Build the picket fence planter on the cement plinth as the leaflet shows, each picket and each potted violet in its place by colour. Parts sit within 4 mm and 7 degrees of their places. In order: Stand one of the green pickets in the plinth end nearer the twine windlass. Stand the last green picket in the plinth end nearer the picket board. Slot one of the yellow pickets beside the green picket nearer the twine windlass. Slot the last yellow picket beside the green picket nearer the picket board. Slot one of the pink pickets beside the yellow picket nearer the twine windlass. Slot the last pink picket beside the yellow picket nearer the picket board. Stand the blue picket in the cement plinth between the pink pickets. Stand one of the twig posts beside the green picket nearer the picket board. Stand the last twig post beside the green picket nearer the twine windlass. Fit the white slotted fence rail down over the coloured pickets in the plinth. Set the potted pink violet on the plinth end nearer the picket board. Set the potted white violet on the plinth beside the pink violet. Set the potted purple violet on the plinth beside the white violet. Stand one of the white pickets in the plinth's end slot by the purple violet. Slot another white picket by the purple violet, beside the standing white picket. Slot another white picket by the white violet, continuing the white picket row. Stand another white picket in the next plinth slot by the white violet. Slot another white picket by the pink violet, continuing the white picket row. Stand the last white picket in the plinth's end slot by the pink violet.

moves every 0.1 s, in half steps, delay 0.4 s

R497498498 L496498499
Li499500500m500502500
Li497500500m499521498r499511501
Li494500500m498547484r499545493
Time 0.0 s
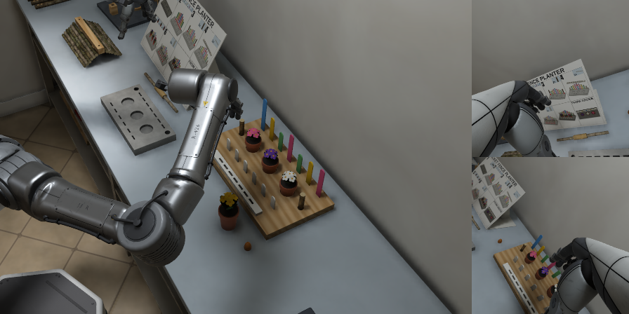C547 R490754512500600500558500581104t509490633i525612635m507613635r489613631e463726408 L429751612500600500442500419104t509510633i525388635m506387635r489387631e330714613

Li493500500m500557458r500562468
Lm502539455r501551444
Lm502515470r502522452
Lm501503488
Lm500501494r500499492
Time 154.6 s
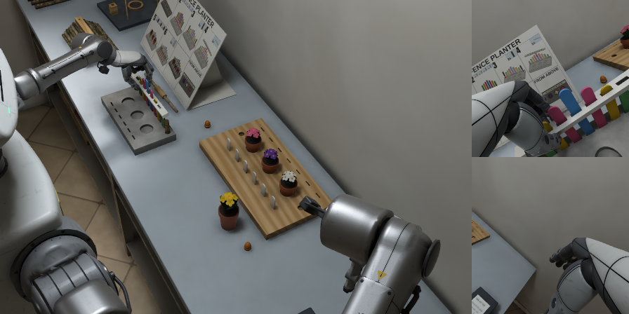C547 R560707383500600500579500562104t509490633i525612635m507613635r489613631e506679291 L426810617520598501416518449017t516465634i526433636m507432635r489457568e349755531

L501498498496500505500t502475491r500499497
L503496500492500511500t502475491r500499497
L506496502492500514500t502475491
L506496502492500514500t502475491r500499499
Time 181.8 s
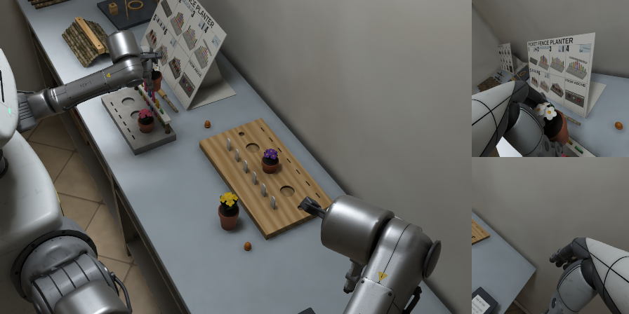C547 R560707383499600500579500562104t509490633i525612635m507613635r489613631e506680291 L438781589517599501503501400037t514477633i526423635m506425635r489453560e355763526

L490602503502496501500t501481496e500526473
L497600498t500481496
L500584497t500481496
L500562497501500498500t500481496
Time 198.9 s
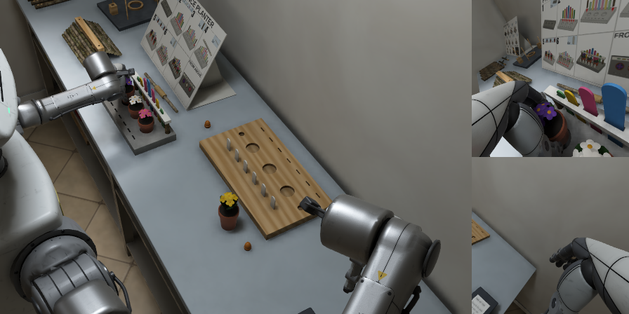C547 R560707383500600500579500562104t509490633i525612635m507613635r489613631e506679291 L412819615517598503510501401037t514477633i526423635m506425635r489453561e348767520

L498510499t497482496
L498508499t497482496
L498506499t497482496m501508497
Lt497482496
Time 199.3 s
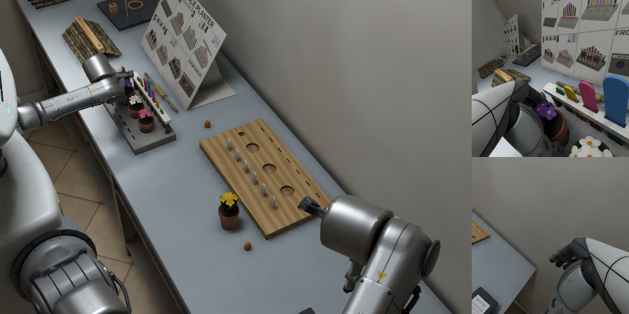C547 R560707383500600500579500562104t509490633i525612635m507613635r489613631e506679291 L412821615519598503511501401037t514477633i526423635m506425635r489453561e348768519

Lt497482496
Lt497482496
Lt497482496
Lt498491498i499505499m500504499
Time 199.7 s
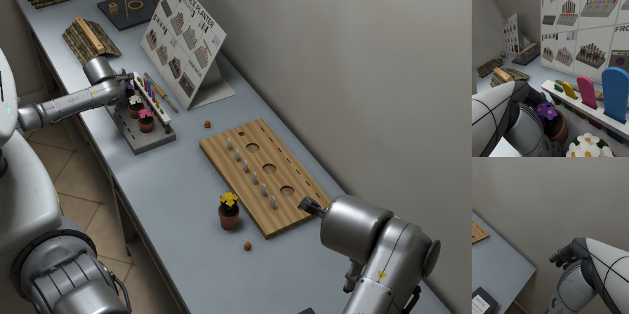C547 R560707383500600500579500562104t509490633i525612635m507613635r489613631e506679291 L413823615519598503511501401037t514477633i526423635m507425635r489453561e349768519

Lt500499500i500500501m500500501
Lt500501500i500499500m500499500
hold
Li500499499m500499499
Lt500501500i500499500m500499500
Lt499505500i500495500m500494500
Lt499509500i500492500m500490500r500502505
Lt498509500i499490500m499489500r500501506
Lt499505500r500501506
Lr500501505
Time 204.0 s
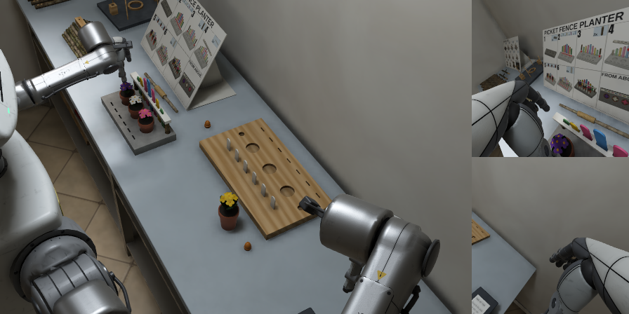C547 R560707383500600500579500562104t509490633i525612635m507613635r489613631e506679291 L418789612518598503502503400053t511495634i516400636m507453580r489456571e343759526

L586498445505532504500t502492500i500511500
L586498445505534504500t501493500i500511500
L585498446506534502500t501493500i500511500
L585498446506534502500t501492500i500511500
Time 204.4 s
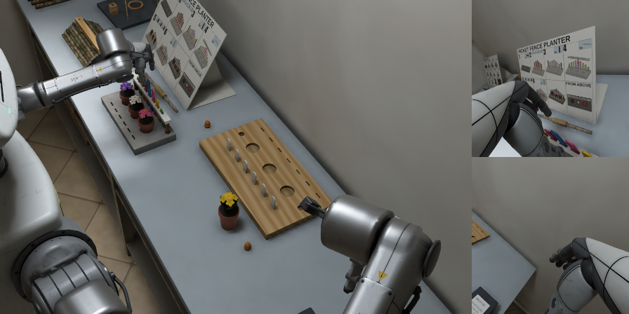C547 R560707383499600500579500562104t509490633i525612635m507613635r489613631e506679291 L438788600517599504481507402033t513482634i516413636m507453580r489456571e349760527

L584498448506534502500t502491500i500506499e544494511
L584500448504534501500t500497500i500505499
L585500446503534502500t501497500i500502500
L586502445505532504500t500498499i500503499
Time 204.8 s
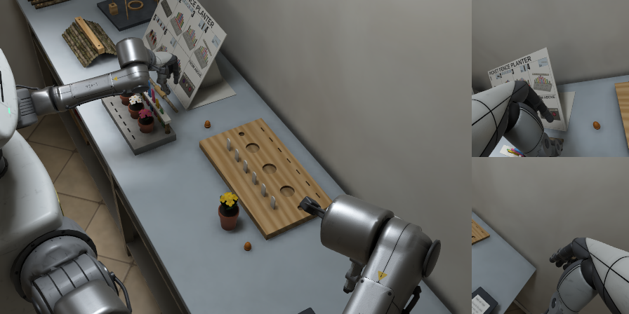C547 R560707383500600500579500562104t509490633i525612635m507613635r489613631e506679291 L457788588514599505457510410017t515473634i517427636m507453580r489456571e358761528

L588504446506532502500t501485495i502515495m500500497r500500498
L585520446504530501500t500499500i500500501m500501500r500500501
L577540450504528501500t500496499i501503499m500501500r499500500
L560562460504526501500t500487496i502512495m500500497r500499497
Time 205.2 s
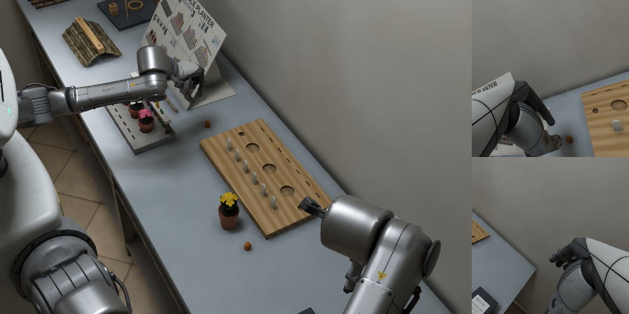C547 R560707383500600500579500562104t509490633i525612635m507613635r489613631e506679291 L476788577512599505436512424008t516467634i517433635m507453580r489456571e368760530

L538578473504522501500t499504502i499495501m500499501r500500501
L518576486503516500500r500500502
L506560495501510498500m500500502
L498536499
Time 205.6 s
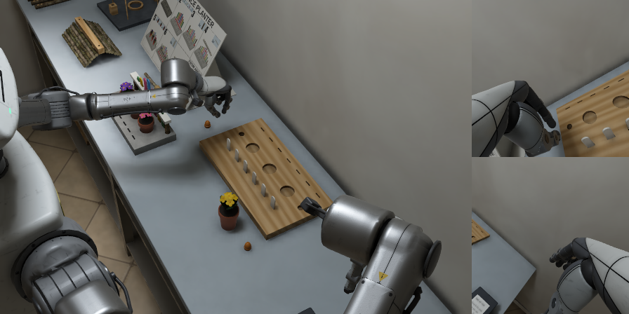C547 R560707383500600500579500562104t509490633i525612635m507613635r489613631e506679291 L494794566511599506420513441000t517460632i518441633m507454579r489456571e381761529

L494514501500502500500
hold
hold
hold
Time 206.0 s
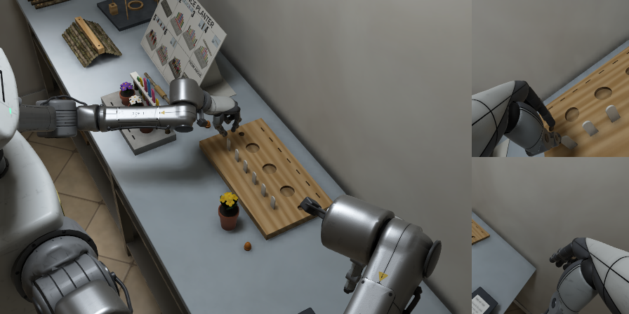C547 R560707383500600500579500562104t509490633i525612635m507613635r489613631e506680291 L499809563511599507414513450005t516464634i517435635m507453580r489456572e385764525

hold
hold
L496500502
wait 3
L497516500
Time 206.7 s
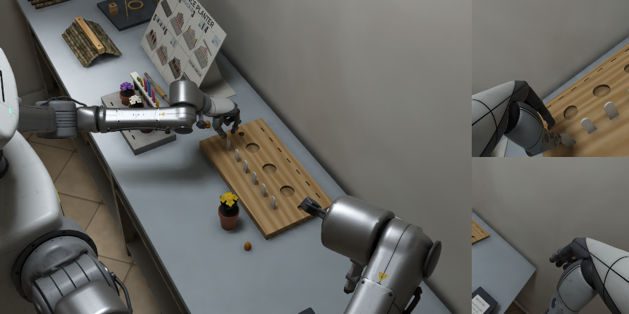C547 R560707383499600500579500562104t509490633i525612635m507613635r489613631e506680291 L498810563511599507414513451005t516465635i517434635m507453580r489456572e385765525

L498534499e508506493
L498538499
L497530500
L496516502
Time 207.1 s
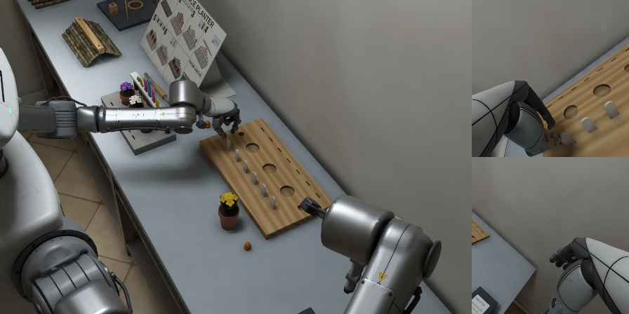C547 R560707383499600500579500562104t509490633i525612635m507613635r489613631e506680291 L498810563511599507414513451005t516465635i517434635m507453580r489456572e385765525

hold
hold
hold
Lt501497500i500500501
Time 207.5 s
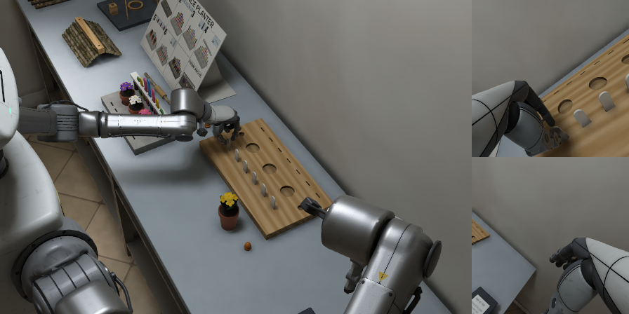C547 R560707383499600500579500562104t509490633i525612635m507613635r489613631e506680291 L498818563511599507414513451005t516465635i517434635m507453580r489456572e386766523

Lt501494500i500504501
Lt501494500i500505500
Lt501494500i501507500
Lt501495500i501507500
Lt500498499
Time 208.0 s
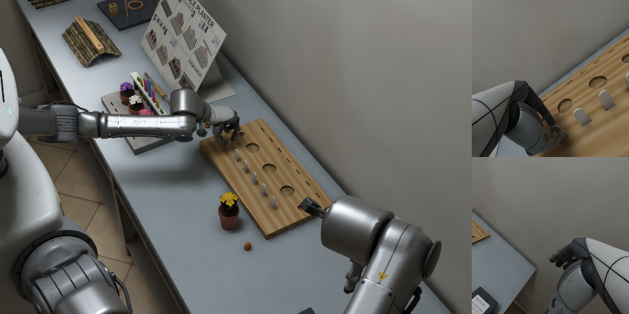C547 R560707383499600500579500562104t509490633i525612635m507613635r489613631e506680291 L498818563511599507414513451004t516463635i517434636m507453580r489456572e386767523

Lt502483493i503518492m500500499r500500498
Lt504466483i506531482m500500496r500500497
L498496499t506456474i509540472r500500497
L498482499t506458475m500500497r500500497
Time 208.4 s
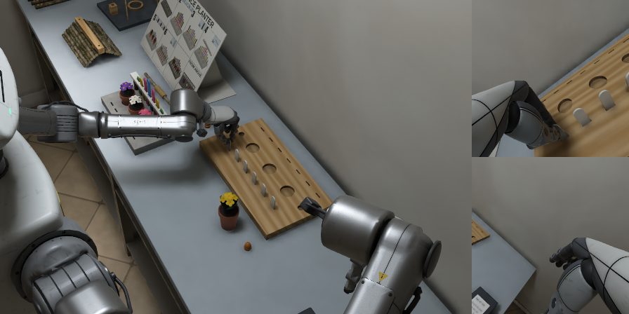C547 R560707383499600500579500562104t509490633i525612635m507613635r489613631e506680291 L498818563511599507414513451000t517457635i517441637m507453580r489456572e386767523

L497466500t506458475m500500497r500500497
L497452500t506459476m500500497r500500497
L494442501t505460476m500500497r500499497
L490422503t505460476i509542472m500500497r500499497
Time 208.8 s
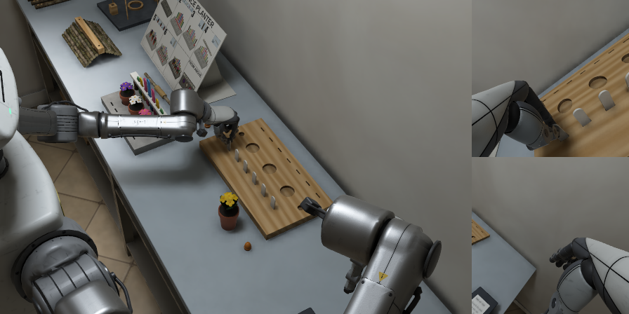C547 R560707383499600500579500562104t509490633i525612635m507613635r489613631e506680291 L498818563511599507414513451000t518455634i518443635m507453576r489456568e386767523

L481406508t505461476m500500497r500499497
L467400518t505461476m500500497r500499497
L449406525t505461476m500499497
L430422533t505461477r500499498e442454537
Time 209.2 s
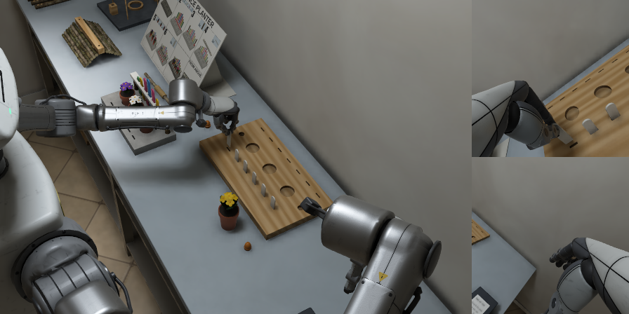C547 R560707383499600500579500562104t509490633i525612635m507613635r489613631e506680291 L498807563511599507414513450000t518454633i518442635m507453572r489455564e385764525

L416444539498500499500t505461477e427458531
L405464547t505461477e419464522
L400482547t505461477e415468514
L397494548t505461477e414468508
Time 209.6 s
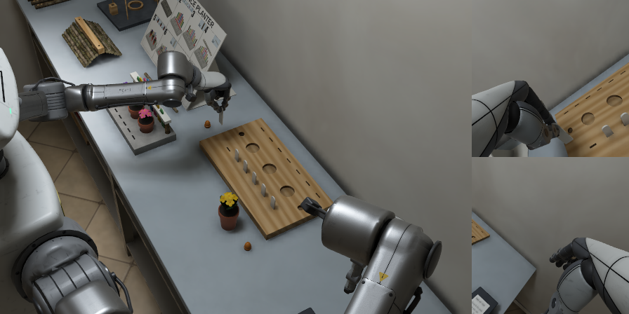C547 R560707383499600500579500562104t509490633i525612635m507613635r489613631e506680291 L490787567512599508414514451000t518454633i518442636m507452569r489454561e378756533

L397498548t505461477e416466502
L399498549500498500500t505461477e418464499
L399498549t505461477
L400500547t505461477
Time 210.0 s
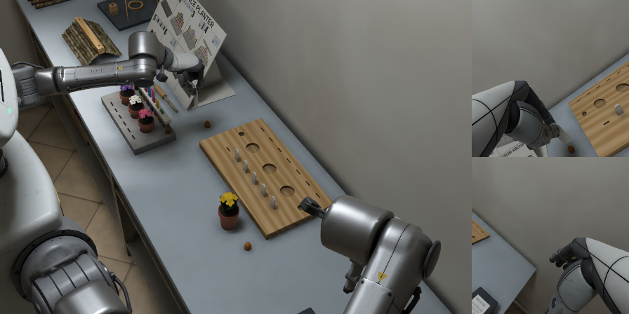C547 R560707383499600500579500562104t509490633i525612635m507613635r489613631e506680291 L470780577512599507414514450000t518454633i518442636m507452568r489454560e360749537

L400498547t505461477
L400498547t505461477
L400498547t505461477
L398500546t505461477
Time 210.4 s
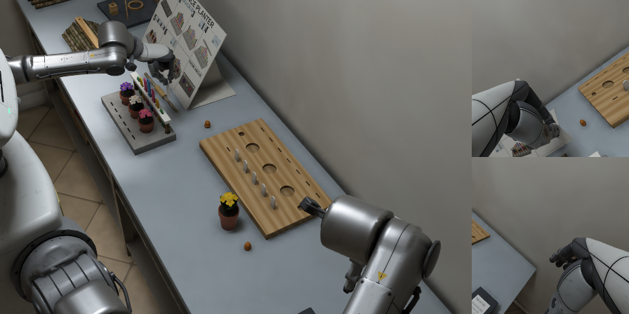C547 R560707383499600500579500562104t509490633i525612635m507613635r489613631e506680291 L449780587513599507415515450000t518454633i518442636m507452568r489454560e341741537

L398504546t505461477
L404514545t505461477
L408530543t505461477
L420554537t505461477
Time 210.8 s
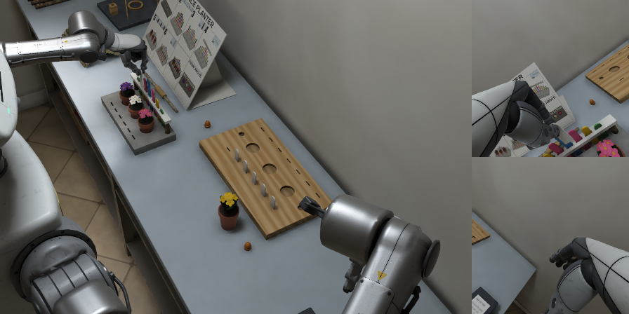C547 R560707383499600500579500562104t509490633i525612635m507613635r489613631e506679291 L427780598513599507415515450000t518454633i518442636m507452568r489454560e326730535

L436576529t505461477
L458590519t505461477
L478590509502498501500t505461477
L490572500t505461477
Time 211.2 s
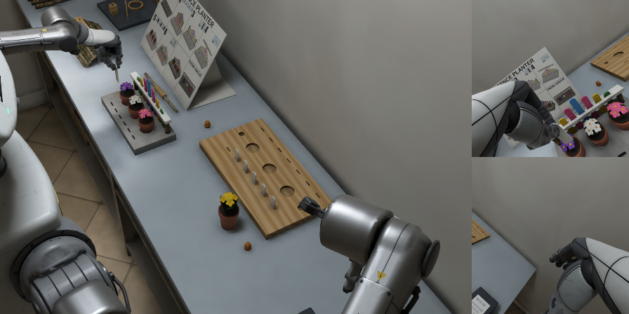C547 R560707383500600500579500562104t509490633i525612635m507613635r489613631e506679291 L407785608513599507415515450000t518454633i518442636m507452568r489454560e317721533

L497550498t505461477
L500524497t505461477
Lt505461477
Lt505461477
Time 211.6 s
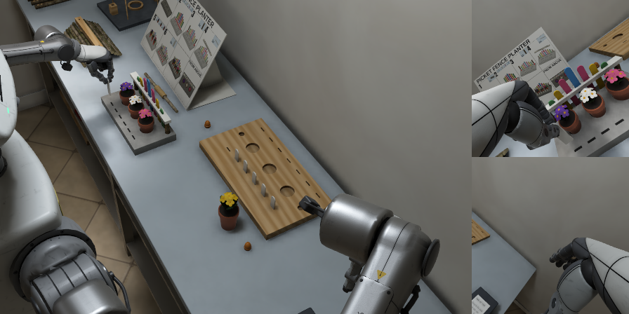C547 R560707383500600500579500562104t509490633i525612635m507613635r489613631e506679291 L399804612513599507415514449000t518454633i518442636m507452568r489454560e319730531

Lt505461477
Lt505461477
Lt505462477
L500498497t505462477
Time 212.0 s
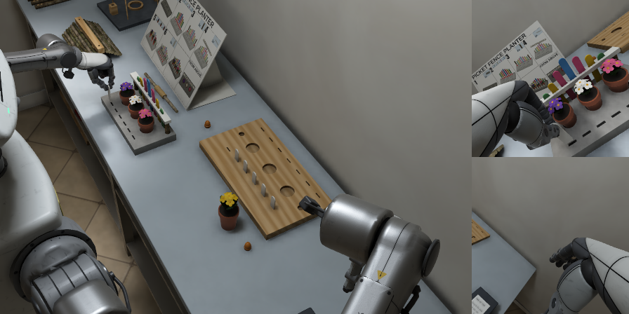C547 R560707383500600500579500562104t509490633i525612635m507613635r489613631e506679291 L399809612512599508415514449000t518454633i518442636m507452568r489454560e321735530

L501498496t505462477
Lt505461477i510543471
Lt505462477
Lt505462477
Lt505462477
L498500499500500497500t505462477
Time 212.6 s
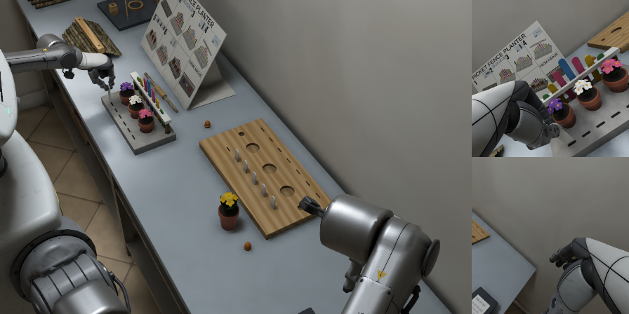C547 R560707383500600500579500562104t509490633i525612635m507613635r489613631e506679291 L399809611512599508415514449000t518454633i518442636m507452568r489454560e321735530

L497504498502500494500t505462477
L494508498505500494500t505462477
L494510498506500492500t505462477
L494510498504500491500t505462477
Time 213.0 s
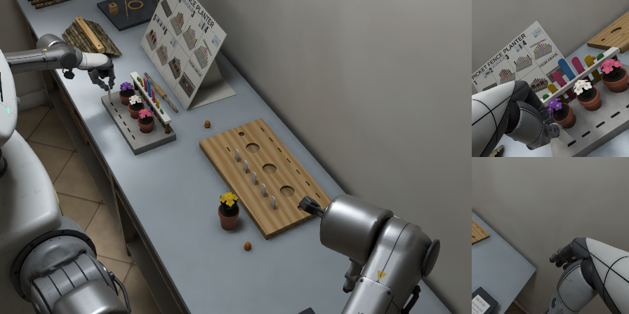C547 R560707383500600500579500562104t509490633i525612635m507613635r489613631e506679291 L399809611512599508415515449000t518454633i518442635m507452568r489454560e321735530

L497510498503500492500t505462477
L498508499t505462477
L498508499t505462477
L498508499t504462477i510543471
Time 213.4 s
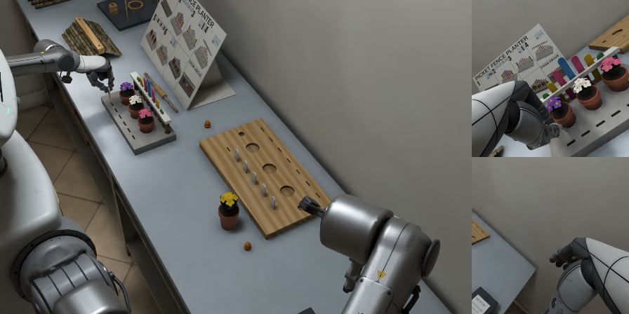C547 R560707383500600500579500562104t509490633i525612635m507613635r489613631e506679291 L399811611518598511416521450000t518454633i518442635m507452568r489454560e320737528

L500508497t504462477
L500508497t504462477
L498508499t504462477
L498508499t504462477
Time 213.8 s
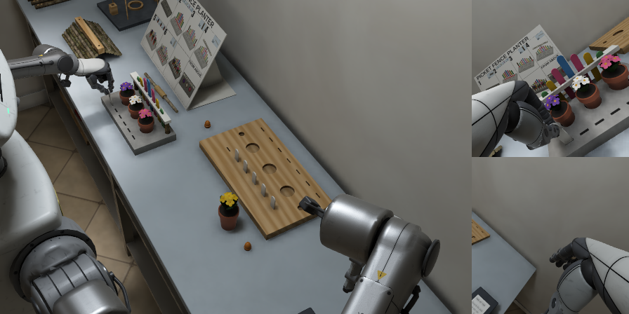C547 R560707383500600500579500562104t509490633i525612635m507613635r489613631e506679291 L398813612520597511417523450000t518454633i518442635m507452568r489454560e320739527

L498508499t504462478
L498508499t504462478
L498508499t504462478
L500504497t504462478
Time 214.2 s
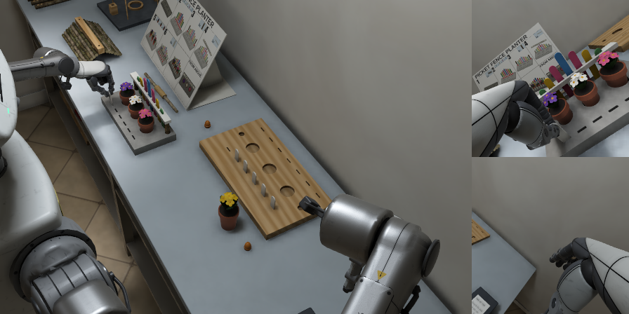C547 R560707383500600500579500562104t509490633i525612635m507613635r489613631e506679291 L399816611520597511417523450000t518454633i518442635m507452568r489454560e321741527

Lt504462478
Lt504462478
Lt504462478
Lt502474487i506530484
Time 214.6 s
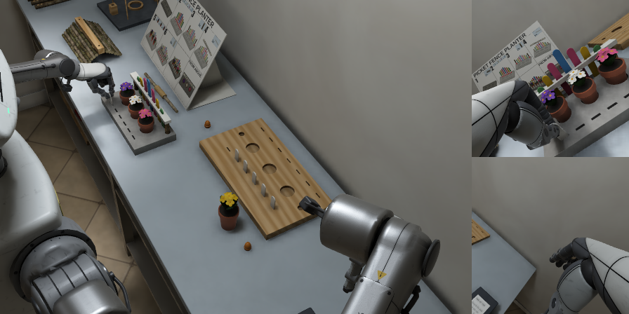C547 R560707383500600500579500562104t509490633i525612635m507613635r489613631e506679291 L399818612520597512417523450000t518454633i518442636m507452568r489454560e322742527

Lt500494498i501508498
L498500499t500500499i500499500
Lt500500499
Lt500500499i500500499
Li500500499
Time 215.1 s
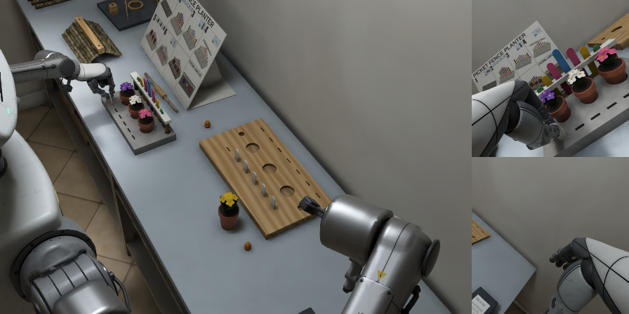C547 R560707383500600500579500562104t509490633i525612635m507613635r489613631e506679291 L399818611520597512417523450000t518454633i518442635m507452568r489454560e322742527

L498492499t500503500i500497499
L498478499t499508501i499493500m500500503r500502504
L500462497t499508501i499493500m500500505r500501506
L500452497i499497500m500503506r500501507
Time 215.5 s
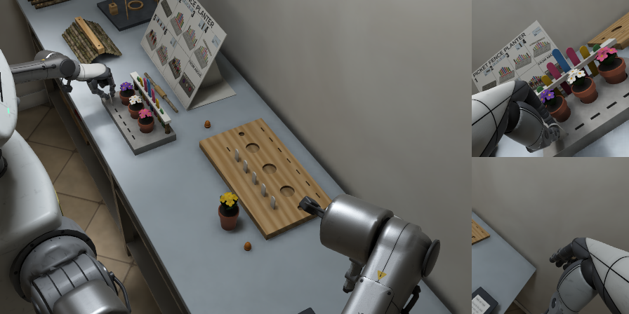C547 R560707383500600500579500562104t509490633i525612635m507613635r489613631e506679291 L399818612520597512417523450000t517457633i517440636m507452568r489454560e322742527

L505442496m500501507r500501506
L516426489m500499504r500501505
L533416480499500502500m500499504
L555426466
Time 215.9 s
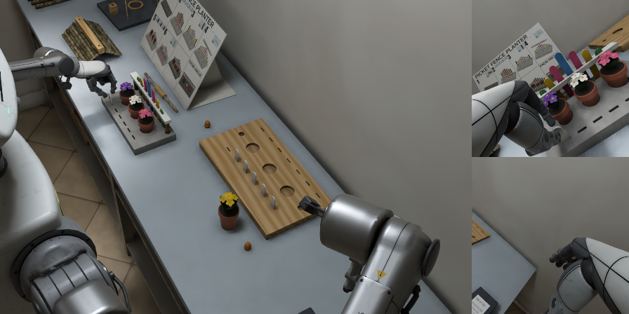C547 R560707383500600500579500562104t509490633i525612635m507613635r489613631e506679291 L399814612520597512417523450004t516463634i517434635m507452571r489455564e320740527

L572448457499500502500
L586472452m500500501
L593488449
L592496447499502502500
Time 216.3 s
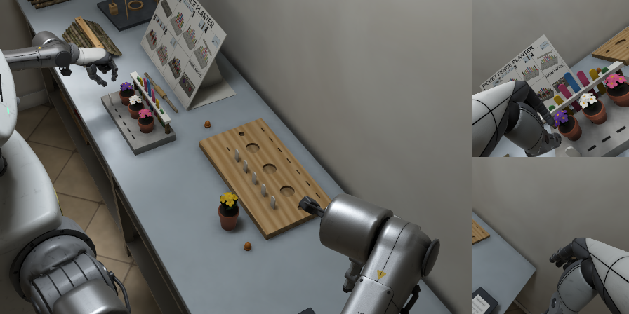C547 R560707383500600500579500562104t509490633i525612635m507613635r489613631e506679291 L402799610519597512417522450006t516465634i517433635m507453578r489456570e316731528

L592498444
L592498444
L591498445499500502500
L592498447
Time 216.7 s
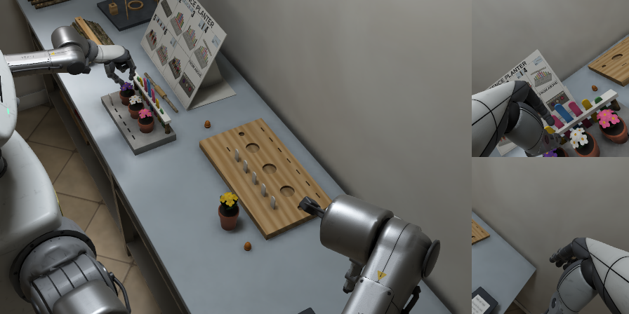C547 R560707383500600500579500562104t509490633i525612635m507613635r489613631e506679291 L420792600518598511416521449006t516465634i517433635m507453579r489456571e321737529

L592500447499502502500
L592498447499502502500
L592498447499500502500
L592498447499500502500
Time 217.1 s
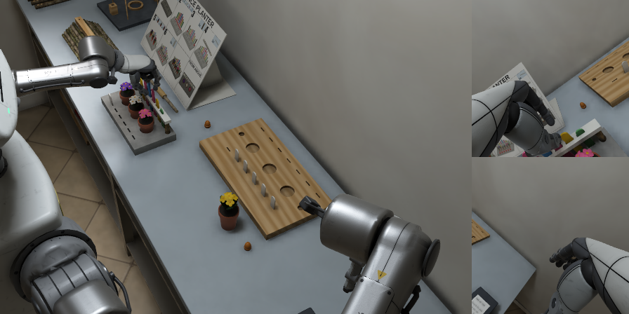C547 R560707383500600500579500562104t509490633i525612635m507613635r489613631e506679291 L440792588517598510416519450006t516465634i517433635m507453580r489456571e332748529

L589498447
L589498447499502502500
L589500447
L591498448499500502500
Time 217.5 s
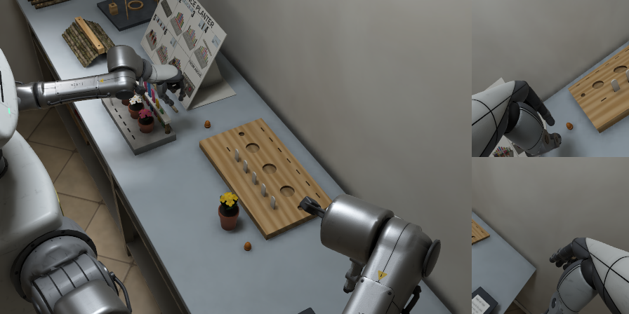C547 R560707383500600500579500562104t509490633i525612635m507613635r489613631e506679291 L461792577515598509415517450006t516465634i517433635m507453580r489456571e349757530

L588504449
L585516449
L577534453500500500500
L558556466
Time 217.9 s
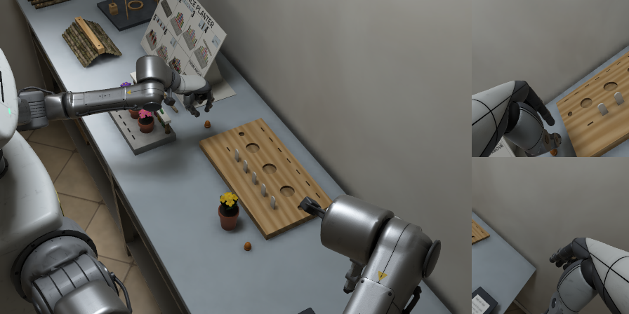C547 R560707383500600500579500562104t509490633i525612635m507613635r489613631e506679291 L481792565514599508415516450006t516465634i517433635m507453580r489456571e368762528

L536570479500502500500
L513562490
L500542497500500500500
L494522501
